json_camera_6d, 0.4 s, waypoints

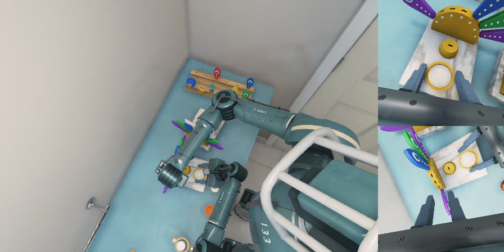R -59 179 1014, 0 13 99, 85 52 -6, 27. L 45 204 1137, -63 16 76, 19 -91 36, 56. Base. Camera 1163, -4 -37 -93
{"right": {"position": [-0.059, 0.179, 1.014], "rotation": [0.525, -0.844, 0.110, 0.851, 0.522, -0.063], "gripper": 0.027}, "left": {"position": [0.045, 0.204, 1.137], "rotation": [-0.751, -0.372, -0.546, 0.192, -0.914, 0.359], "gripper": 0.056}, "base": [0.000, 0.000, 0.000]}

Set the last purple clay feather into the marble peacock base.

{"right": {"position": [-0.013, 0.107, 0.993], "rotation": [0.711, -0.675, 0.198, 0.686, 0.727, 0.015], "gripper": 0.027}, "left": {"position": [0.043, 0.215, 1.148], "rotation": [-0.765, -0.367, -0.529, 0.181, -0.911, 0.370], "gripper": 0.047}, "base": [0.000, 0.000, 0.000]}
